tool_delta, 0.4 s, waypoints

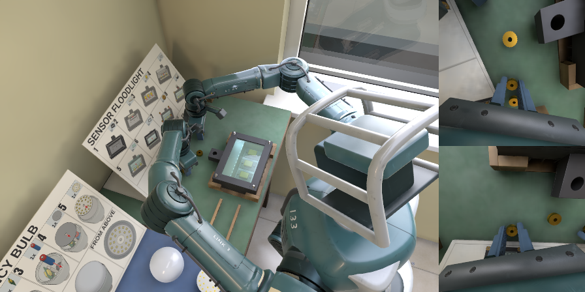R -114 927 703, 0 100 0, -9 0 -100, 23. L -162 928 558, 0 100 0, 63 0 -77, 22. Base. Camera 1721, -4 82 57, 100 5 0

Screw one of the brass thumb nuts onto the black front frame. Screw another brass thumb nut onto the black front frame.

R501500492500500499494 L500500493500500498495 B500500500
